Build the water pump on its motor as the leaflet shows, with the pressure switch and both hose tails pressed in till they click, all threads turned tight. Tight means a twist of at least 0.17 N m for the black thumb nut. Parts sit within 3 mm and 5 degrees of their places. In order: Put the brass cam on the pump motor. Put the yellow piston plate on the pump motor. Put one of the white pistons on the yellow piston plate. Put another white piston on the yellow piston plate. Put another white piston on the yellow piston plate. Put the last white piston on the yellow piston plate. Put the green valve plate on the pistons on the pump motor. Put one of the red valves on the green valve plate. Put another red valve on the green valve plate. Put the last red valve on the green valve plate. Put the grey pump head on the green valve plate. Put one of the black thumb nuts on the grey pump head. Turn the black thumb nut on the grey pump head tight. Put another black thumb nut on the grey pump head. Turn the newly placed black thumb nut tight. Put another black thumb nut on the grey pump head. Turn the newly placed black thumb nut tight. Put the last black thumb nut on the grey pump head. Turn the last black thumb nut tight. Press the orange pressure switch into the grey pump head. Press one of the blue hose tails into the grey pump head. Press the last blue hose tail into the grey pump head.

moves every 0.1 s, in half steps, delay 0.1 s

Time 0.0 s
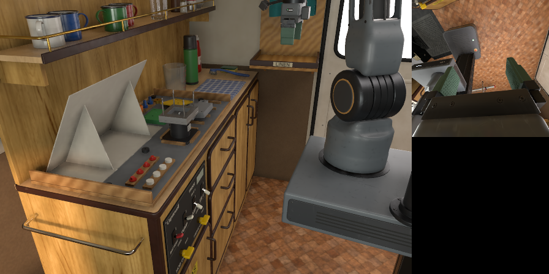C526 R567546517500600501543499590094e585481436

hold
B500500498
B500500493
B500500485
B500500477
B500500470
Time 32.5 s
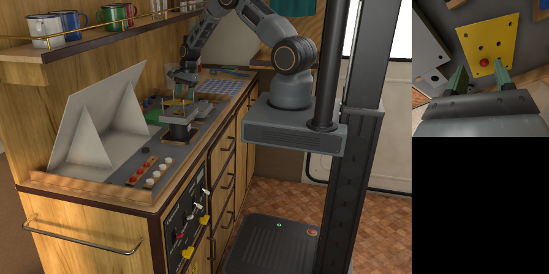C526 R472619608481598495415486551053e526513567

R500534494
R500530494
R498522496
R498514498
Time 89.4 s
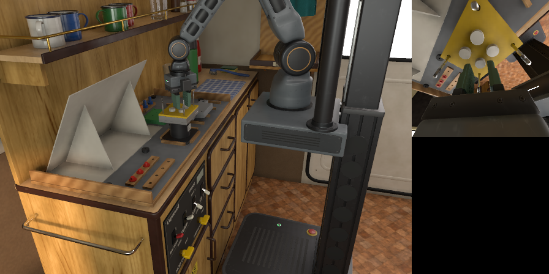C526 R477598519498600501583501556029e537488521

R480458547504438504500
R479452555506428506500
R485458559506422506500
R491468558506424504500
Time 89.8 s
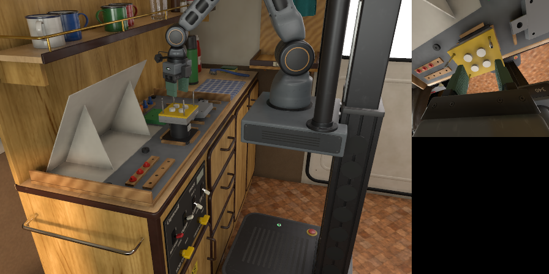C526 R473589529493600502548501588055e541486524

R500484554508434504500
R508500548508442504500
R510512544506446504500
R506524546508446504500
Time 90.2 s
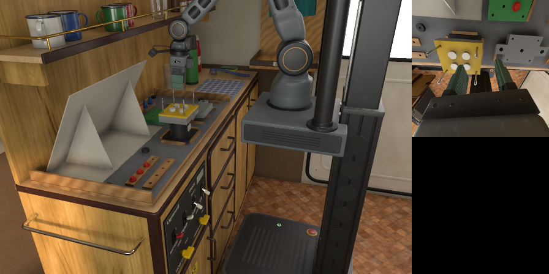C526 R474586541489599503502497600055e545485527

R494542552510438502500
R479556557512428501500
R461568560514424503500
R453574558516424503500
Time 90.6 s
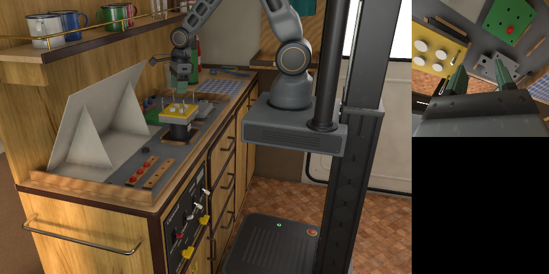C526 R471596552485599505456489589055e539488531

R450576554516426503500
R450572552514428503500
R456562546512436503500
R464552538512448503500
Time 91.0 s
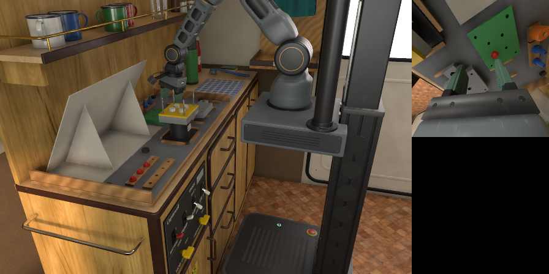C526 R461612564481598506417480552055e524498540

R473538525508462502500
R483524517506474502500
R490510508
hold
